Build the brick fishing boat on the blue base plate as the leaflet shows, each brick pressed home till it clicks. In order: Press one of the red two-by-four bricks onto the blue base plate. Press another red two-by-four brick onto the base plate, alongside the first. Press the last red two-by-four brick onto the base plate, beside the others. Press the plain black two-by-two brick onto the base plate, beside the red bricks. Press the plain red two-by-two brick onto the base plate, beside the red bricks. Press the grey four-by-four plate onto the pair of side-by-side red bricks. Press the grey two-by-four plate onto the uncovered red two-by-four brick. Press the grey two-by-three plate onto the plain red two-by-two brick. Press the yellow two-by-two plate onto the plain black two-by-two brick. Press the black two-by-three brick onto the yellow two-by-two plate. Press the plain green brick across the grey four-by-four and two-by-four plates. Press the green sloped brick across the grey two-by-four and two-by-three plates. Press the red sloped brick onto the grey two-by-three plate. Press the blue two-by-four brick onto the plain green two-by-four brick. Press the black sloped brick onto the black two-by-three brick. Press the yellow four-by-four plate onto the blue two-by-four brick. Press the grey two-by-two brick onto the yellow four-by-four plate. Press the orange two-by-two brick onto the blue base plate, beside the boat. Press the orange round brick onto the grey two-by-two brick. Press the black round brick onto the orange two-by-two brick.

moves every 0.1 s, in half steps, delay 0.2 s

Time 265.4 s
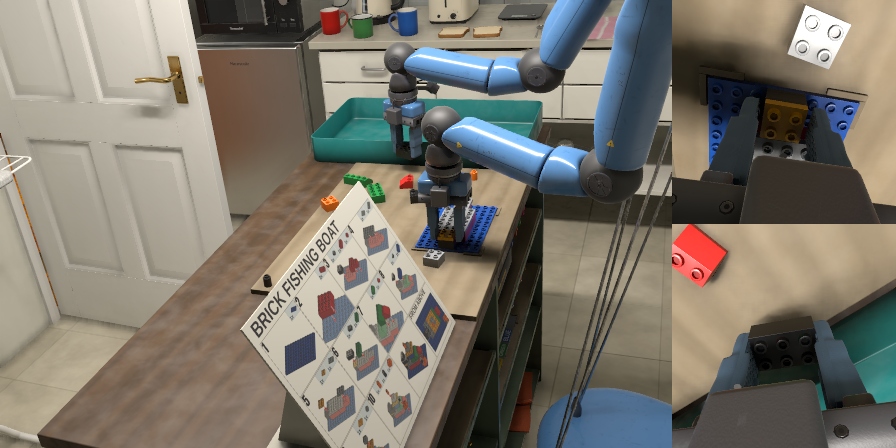C528 R524686683500600500433500574047e596632647 L534691584500600500407500537040e596641533

R505496455500510500500 L495466497500500500538
R510494424500518500500 L471458487
R511492400500526500500 L443460475
R511492387500534500500 L417470464
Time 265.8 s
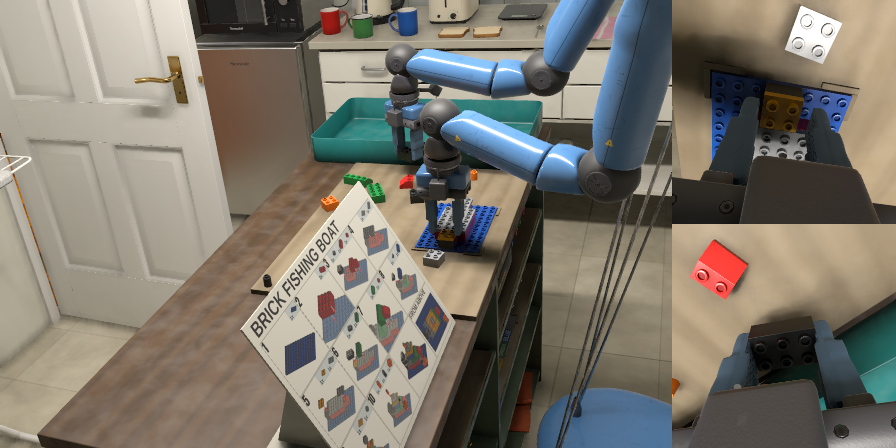C528 R526685673500600500439500579047e599634643 L531685583500600500407500538043e594640534

R511490382500538500500 L400478458
R512490380498542499500 L394484457
R511492382498544499500 L394486457
R511492382498546499500 L394486457
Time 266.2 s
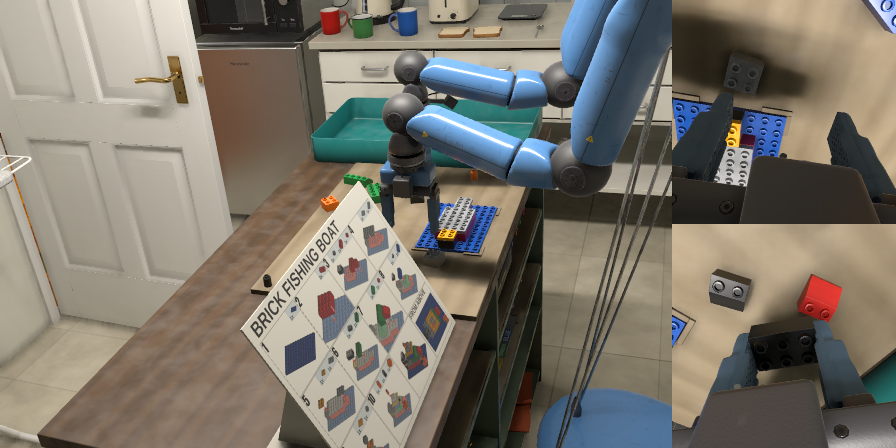C528 R528683647500600501464499593047e606637634 L511679574500600500407500537078e580637538

R512490380497546501500 L395486455
R514490381498544499500 L398486457
R512490380498544499500 L404486460
R512490380500542500500 L426490469
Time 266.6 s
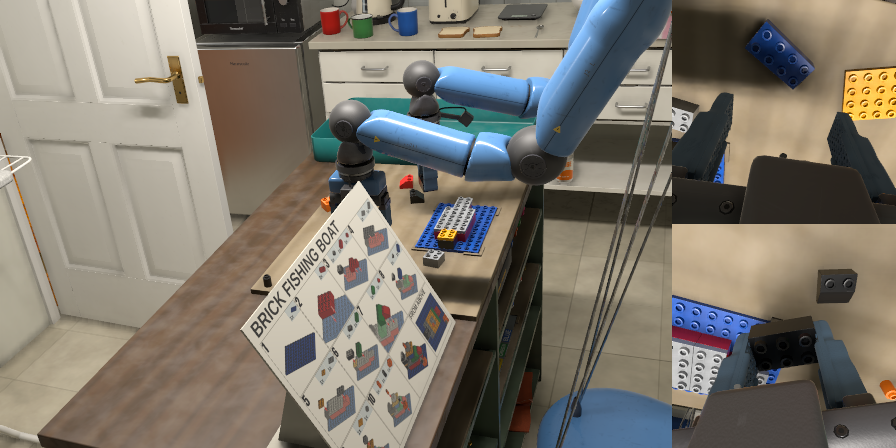C528 R531681621500600501498499600047e609638627 L488677564501600500407500537078e563629539

R511492382500540500500 L449494481
R511500387497536501500 L477496493
R512508398497528501500 L495496497
R508520432498518499500
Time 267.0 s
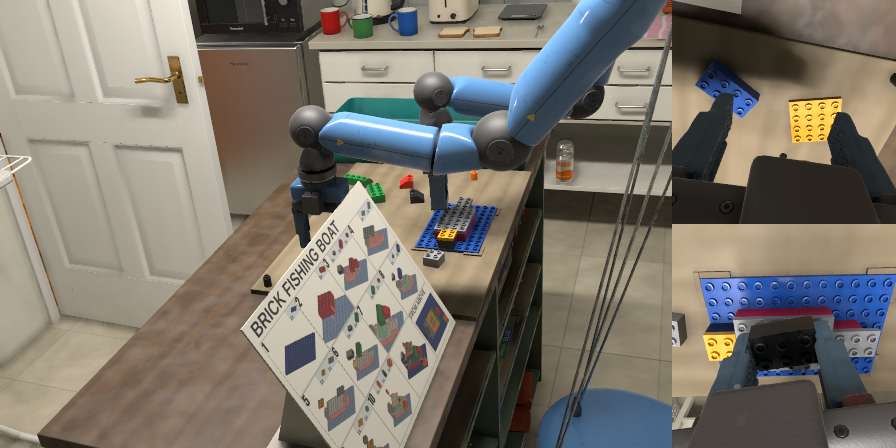C528 R534680595500600501528499596047e608638620 L476675559500600500407500537078e553623539

R502528465498512499500 L502500501
R500522487
hold
hold
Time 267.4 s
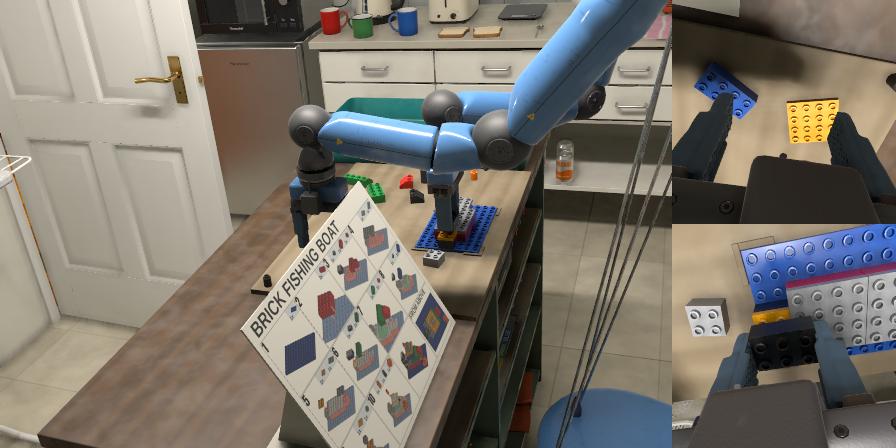C528 R535685585501600500538500593047e607637617 L476675558500600500407500537078e553623539

hold
hold
hold
hold
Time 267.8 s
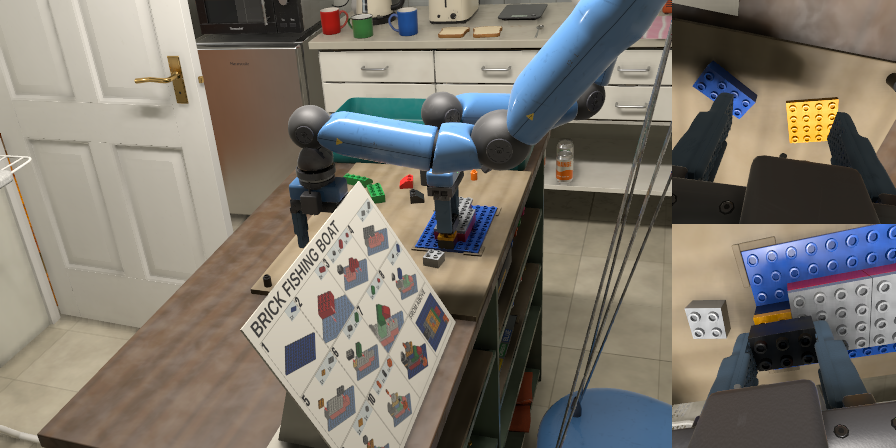C528 R535685585501600500537500593047e607637617 L476675559500600500407500537078e553623539

R499500502501500503500
R499502502
R500504500
R500506500
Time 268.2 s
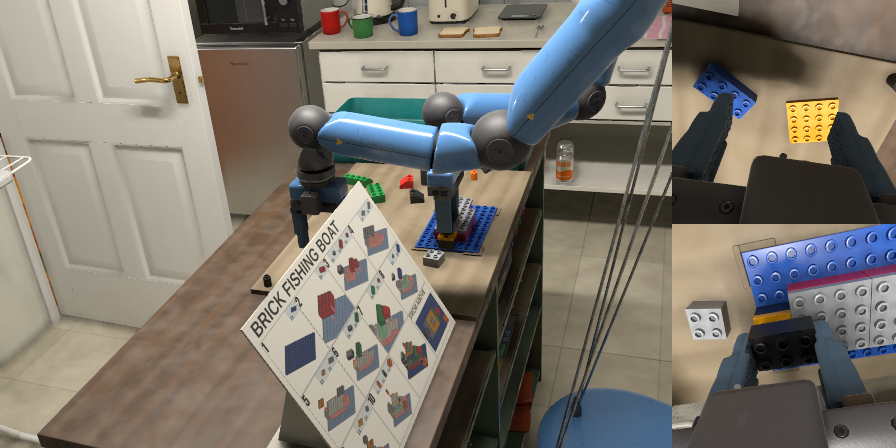C528 R535685586499600500537500593047e608637618 L476675559500600500407500537078e553623539

R500506500
R500506500
R500508500
R500512500
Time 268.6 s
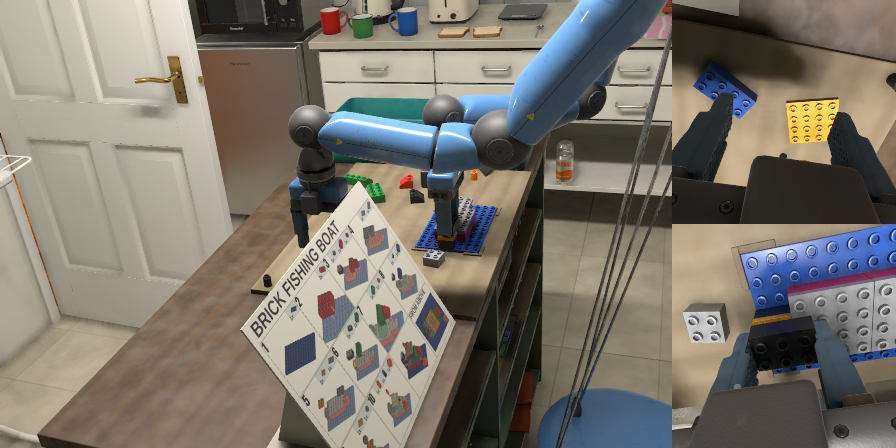C528 R535686586499600500538500593047e608637618 L476675559500600500407500537078e553623539

R500518500
R500524500
R500522500
hold
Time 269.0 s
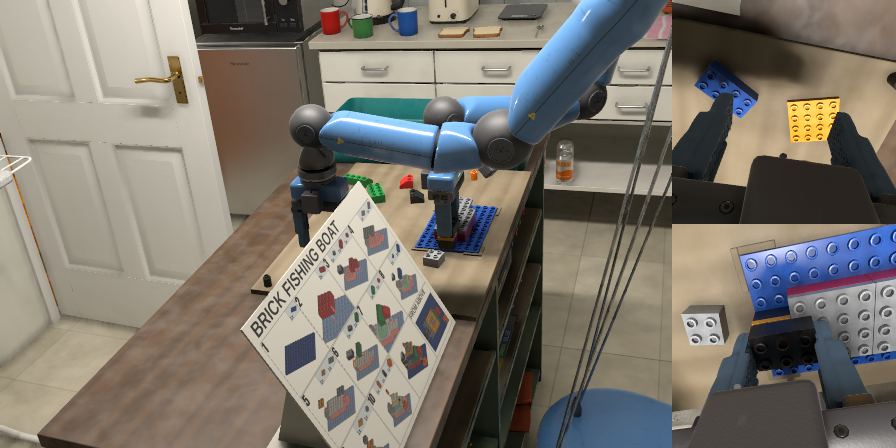C528 R535687586499600500538500593047e608637618 L476675559500600500407500537078e553623539

R500512500
R500504500
R500502500
hold
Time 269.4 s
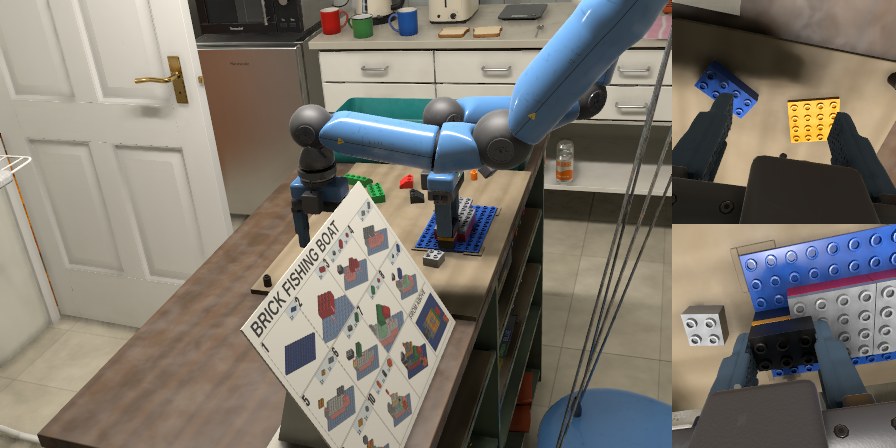C528 R535687586499600500538500593047e608637618 L476675559500600500407500537078e553623539

hold
R500502500500500500510
R500502500500500500509
hold
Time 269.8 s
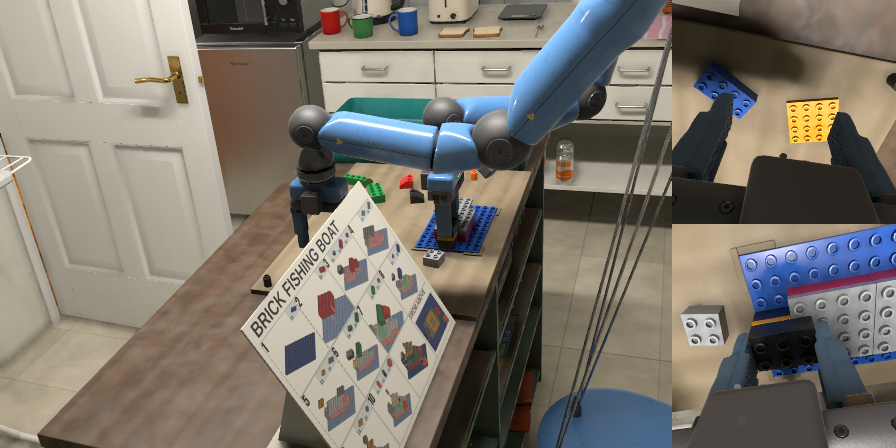C528 R535687586500600500538500593047e608637618 L476675559500600500407500537078e553623539

hold
R500498500
R500482500
R499466502
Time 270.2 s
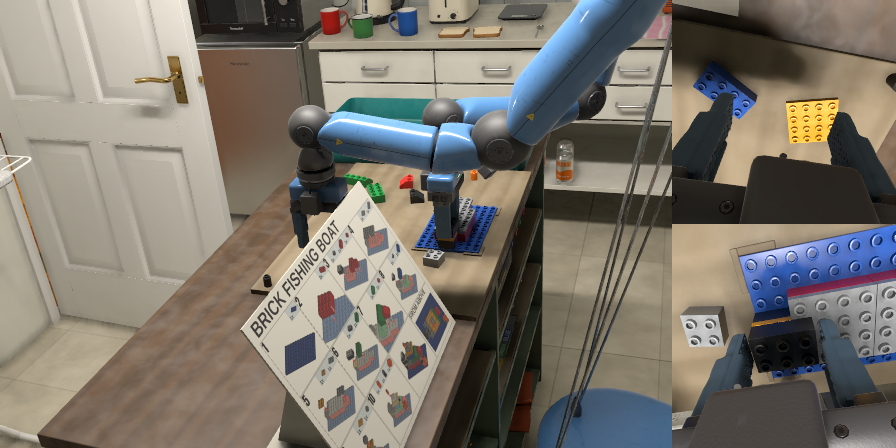C528 R535687586500600500538500593056e608637618 L476675559500600500407500537078e553623539

R494460517500508500500
R483464538500516500490
R465478568500528500500
R452494593500540500500
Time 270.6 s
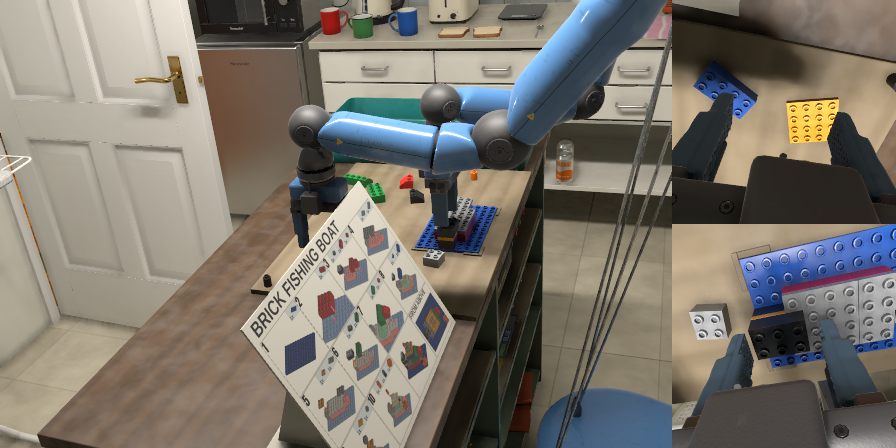C528 R533680590499600500543500590046e606637618 L476675558500600500407500537078e553623539

R447504603500548500500
R448510606500552500500
R448510606500554500500
R449510604500556500500
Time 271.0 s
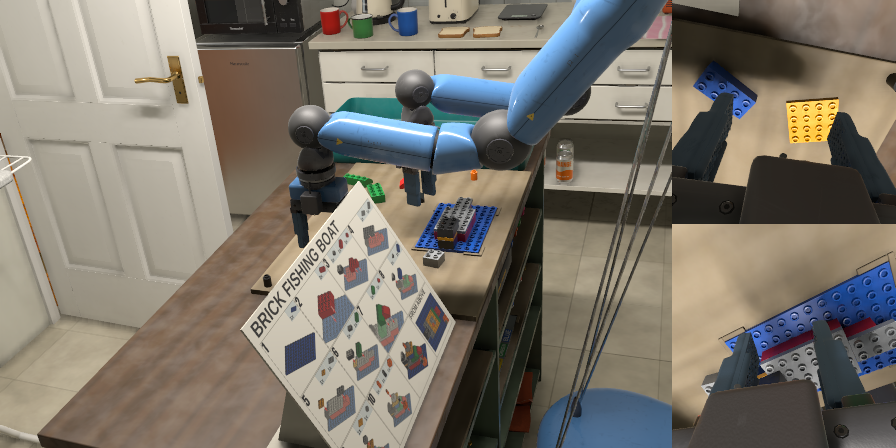C528 R522680612500600500572500570046e600635624 L476675559500600500407500537078e553623539

R448510606502556501500
R446512605502554501500
R448518601500548500500
R455524592500540500500
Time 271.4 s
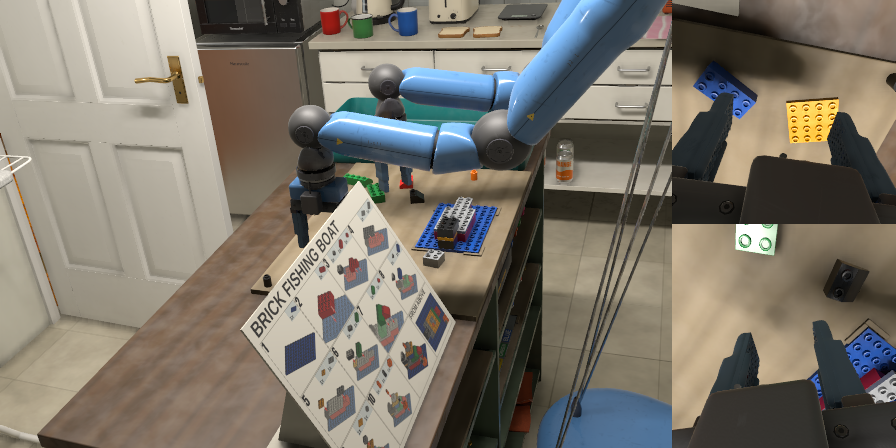C528 R510682635500600500594500534046e589630631 L476675559500600500407500537078e553623539

R470530563502526501500
R483532534502516501500
R494520512
hold
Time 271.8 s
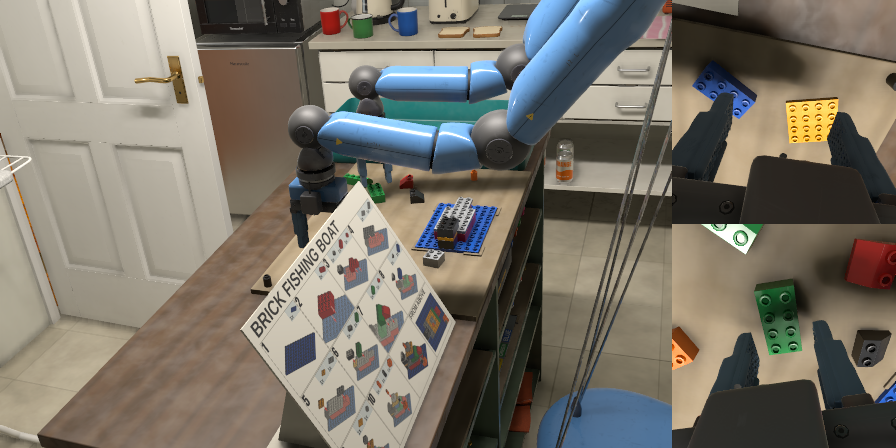C528 R503689650501600499599499512046e581625637 L476675559500600500407500537078e553623539

hold
hold
R499512497
R500524496
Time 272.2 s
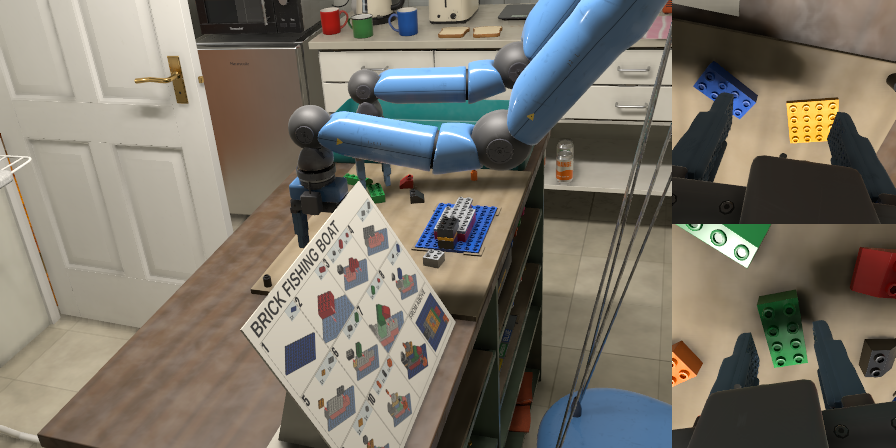C528 R502690650500600500599500511046e581625637 L476675559500600500407500537078e553623539

R501524498
R500518500500500500460
R500508500500500500460
R501502498500500500460
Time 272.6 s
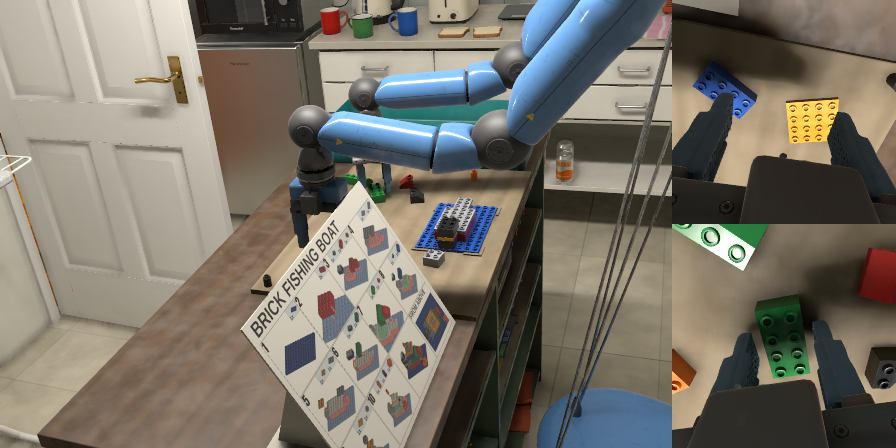C528 R502694650500600500599500512046e580624637 L476675559500600500407500537078e553623539

R501500498500500500462
R502500501
hold
R502496501
